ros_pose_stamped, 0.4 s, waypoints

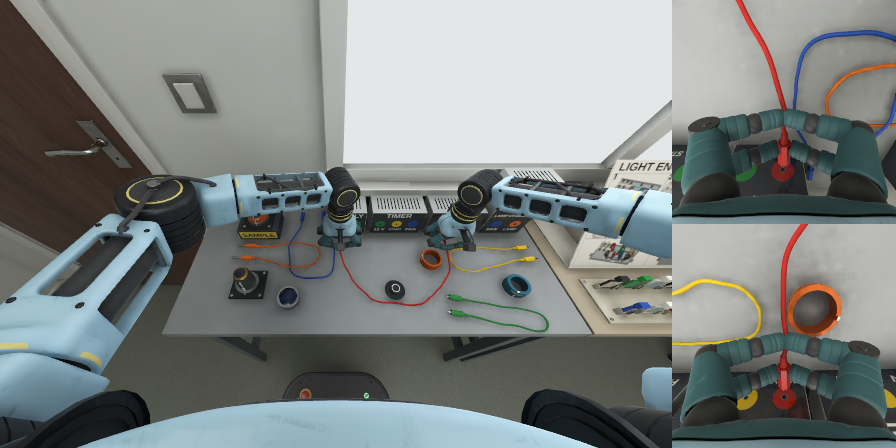R 480 -311 39, -1 0 -100, 2 100 0, 0, tips 19 -4 107, 19 6 107, -19 11 107, -19 -11 107. L 481 -11 43, -1 0 -100, 1 100 0, 0, tips 19 5 106, 19 -6 106, -19 -11 107, -19 11 107. Base. Head 0 52. Camera 130 -2 591, 61 0 -79, 0 -100 0
right_pose: {position: {x: 0.4802, y: -0.3112, z: 0.0387}, orientation: {x: -0.011, y: -1.000, z: 0.002, w: 0.007}}
right_gripper: {position: 0.0000}
right_thumb: {thumb_x: 0.0186, thumb_y: -0.0043, thumb_z: 0.1065}
right_index: {index_x: 0.0186, index_y: 0.0065, index_z: 0.1070}
right_middle: {middle_x: -0.0186, middle_y: 0.0108, middle_z: 0.1069}
right_ring: {ring_x: -0.0186, ring_y: -0.0112, ring_z: 0.1070}
left_pose: {position: {x: 0.4811, y: -0.0115, z: 0.0427}, orientation: {x: -0.003, y: -1.000, z: -0.001, w: 0.003}}
left_gripper: {position: 0.0000}
left_thumb: {thumb_x: 0.0186, thumb_y: 0.0047, thumb_z: 0.1064}
left_index: {index_x: 0.0186, index_y: -0.0058, index_z: 0.1059}
left_middle: {middle_x: -0.0186, middle_y: -0.0106, middle_z: 0.1066}
left_ring: {ring_x: -0.0186, ring_y: 0.0114, ring_z: 0.1066}
base: {forward: 0.0000, left: 0.0000, turn_left: 0.000}
head: {pan: -0.002, tilt: 0.906}

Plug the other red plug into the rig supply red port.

right_pose: {position: {x: 0.4841, y: -0.3112, z: 0.0307}, orientation: {x: -0.008, y: -1.000, z: 0.002, w: 0.003}}
right_thumb: {thumb_x: 0.0186, thumb_y: 0.0080, thumb_z: 0.0948}
right_index: {index_x: 0.0186, index_y: -0.0125, index_z: 0.0881}
right_middle: {middle_x: -0.0186, middle_y: -0.0089, middle_z: 0.0888}
right_ring: {ring_x: -0.0186, ring_y: 0.0085, ring_z: 0.0889}
left_pose: {position: {x: 0.4851, y: -0.0115, z: 0.0327}, orientation: {x: -0.002, y: -1.000, z: 0.000, w: -0.001}}
left_thumb: {thumb_x: 0.0186, thumb_y: -0.0076, thumb_z: 0.0952}
left_index: {index_x: 0.0186, index_y: 0.0117, index_z: 0.0891}
left_middle: {middle_x: -0.0186, middle_y: 0.0083, middle_z: 0.0892}
left_ring: {ring_x: -0.0186, ring_y: -0.0082, ring_z: 0.0888}
base: {forward: 0.0000, left: 0.0001, turn_left: 0.000}
head: {pan: -0.004, tilt: 0.906}
